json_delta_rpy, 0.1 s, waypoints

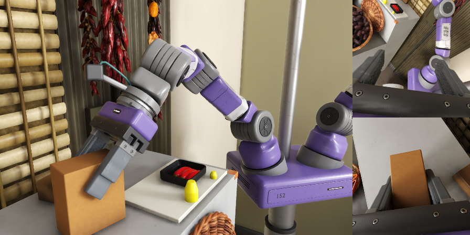R 481 -680 75, 37 -61 -70, -85 -52 0, 53. L 388 39 227, -25 -87 -42, -93 11 34, 94. Camera 871 -633 266, -94 22 -25, 22 97 0

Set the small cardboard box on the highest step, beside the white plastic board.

{"right": {"position": {"x": -0.1, "y": 0.4, "z": -0.8}, "rotation": {"roll": 0.1, "pitch": -0.1, "yaw": 0.1}, "grip": 0.84}}
